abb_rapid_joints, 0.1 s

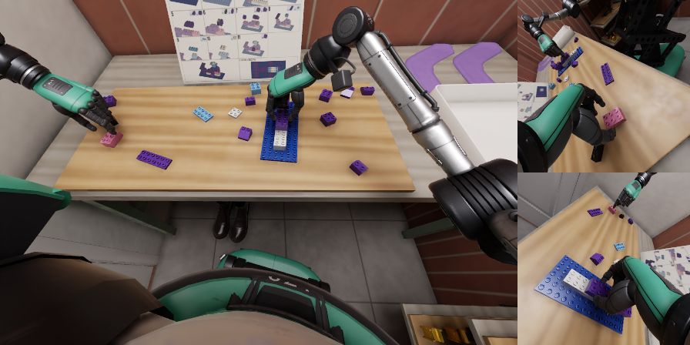R joints 66 12 -49 82 76 -84 -45, 503 67 69, 2 2 -100, -14 99 1, 15, tips 17 25 124, 17 65 125, 7 45 63, -10 43 56, -22 42 51. L joints 67 92 -67 75 129 -93 -108, 362 536 63, -1 0 -100, -2 100 0, 32, tips 15 -14 124, 15 -79 125, 6 -44 74, -10 -40 66, -21 -39 60. Torso joints 210. Base. Camera 141 20 421, 46 16 -87, 25 -97 -4
T_ROB_R: MoveAbsJ [65.6,12.0,-49.4,81.8,76.2,-84.5,-44.8], vmax, fine, tool0;
T_ROB_R: g_MoveTo 15.3;
T_ROB_R: Set_thumb [16.5,24.8,124.3];
T_ROB_R: Set_index [16.6,65.4,125.3];
T_ROB_R: Set_middle [6.5,44.9,63.2];
T_ROB_R: Set_ring [-10.1,43.3,55.8];
T_ROB_R: Set_little [-21.9,41.6,50.7];
T_ROB_L: MoveAbsJ [66.5,92.4,-66.7,74.8,128.9,-92.9,-108.4], vmax, fine, tool0;
T_ROB_L: g_MoveTo 32.4;
T_ROB_L: Set_thumb [15.2,-13.9,124.2];
T_ROB_L: Set_index [15.4,-78.7,125.4];
T_ROB_L: Set_middle [6.4,-43.9,73.9];
T_ROB_L: Set_ring [-9.8,-40.2,65.8];
T_ROB_L: Set_little [-21.4,-39.4,59.5];
Set_torso [210.4];
Set_base [0.0,0.0,0.0];

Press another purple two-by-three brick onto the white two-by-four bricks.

T_ROB_R: MoveAbsJ [65.3,12.0,-49.5,81.7,76.0,-84.2,-45.1], vmax, fine, tool0;
T_ROB_R: g_MoveTo 0.4;
T_ROB_R: Set_thumb [18.3,46.8,118.2];
T_ROB_R: Set_index [18.9,44.2,118.1];
T_ROB_R: Set_middle [6.6,44.6,63.6];
T_ROB_R: Set_ring [-10.2,43.2,55.5];
T_ROB_R: Set_little [-21.5,41.6,50.7];
T_ROB_L: MoveAbsJ [66.5,92.3,-66.7,74.7,128.9,-92.9,-108.4], vmax, fine, tool0;
T_ROB_L: g_MoveTo 32.6;
T_ROB_L: Set_thumb [15.4,-13.4,124.1];
T_ROB_L: Set_index [16.2,-78.3,125.3];
T_ROB_L: Set_middle [6.4,-44.1,73.3];
T_ROB_L: Set_ring [-9.8,-39.8,65.2];
T_ROB_L: Set_little [-20.8,-39.4,59.1];
Set_base [0.0,0.1,0.0];
